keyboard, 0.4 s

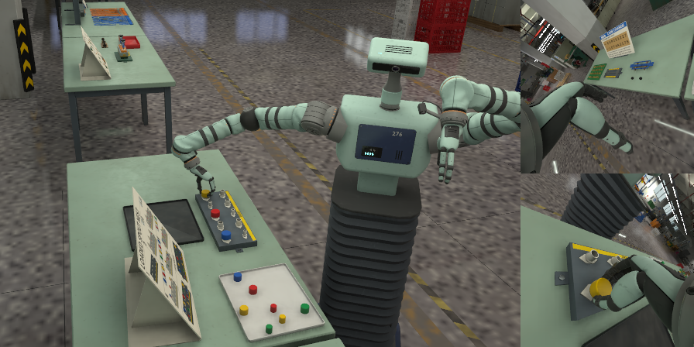R -171 1009 1850, 0 100 1, 89 0 -46, 27, tips 12 19 104, 18 59 105, 3 58 105. L 481 571 1211, 0 100 0, 20 0 98, 81, tips 13 10 103, 18 -89 104, 3 -90 105. Base. Camera 1056, 2 44 90, 100 -4 0

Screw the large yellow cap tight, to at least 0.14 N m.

R> e46 x15
